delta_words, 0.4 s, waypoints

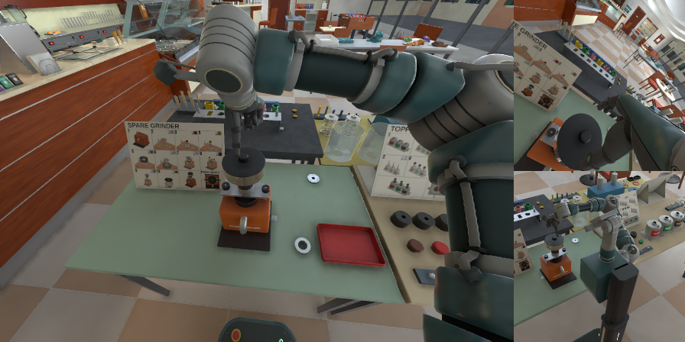R -41 249 356, 0 100 0, 9 0 100, 93, tips 15 -9 124, 24 98 125, 6 102 125, -10 40 66, -21 39 59. Base. Head 6 46. Camera 636, 0 72 69, 100 0 0

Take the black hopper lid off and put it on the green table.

R right 4 down 27 near 3 tipaway 0 close 35t500520501i500485500m500480500r500500500l500500500
